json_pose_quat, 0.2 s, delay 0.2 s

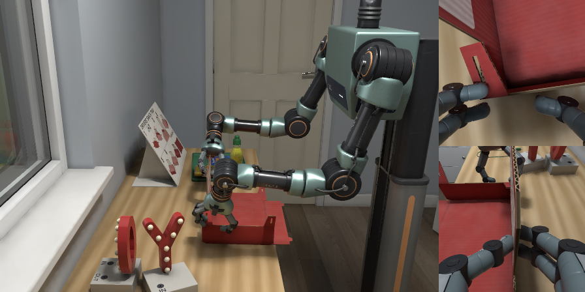R 514 -114 896, 5 83 -56, 100 -3 4, 0, tips 0 -4 141, 12 10 144, -12 10 145. L 500 123 814, 16 -37 -91, -93 25 -26, 45, tips 0 31 130, 12 -31 131, -12 -30 131. Base. Camera 478 1304 1485, 0 -95 -32, -100 -1 1
{"right": {"position": [0.514, -0.114, 0.896], "rotation": [0.312, -0.627, -0.623, -0.349], "gripper": 0.000, "thumb": [0.000, -0.004, 0.141], "index": [0.012, 0.010, 0.144], "middle": [-0.012, 0.010, 0.145]}, "left": {"position": [0.500, 0.123, 0.814], "rotation": [0.048, 0.580, -0.788, 0.201], "gripper": 0.045, "thumb": [0.000, 0.031, 0.130], "index": [0.012, -0.031, 0.131], "middle": [-0.012, -0.030, 0.131]}, "base": [0.000, 0.000, 0.000]}

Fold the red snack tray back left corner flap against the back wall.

{"right": {"position": [0.513, -0.114, 0.886], "rotation": [0.313, -0.631, -0.622, -0.341], "thumb": [0.000, 0.011, 0.132], "index": [0.012, -0.007, 0.137], "middle": [-0.012, -0.004, 0.138]}, "left": {"position": [0.501, 0.118, 0.804], "rotation": [0.013, 0.601, -0.776, 0.193], "thumb": [0.000, 0.031, 0.129], "index": [0.012, -0.032, 0.132]}}
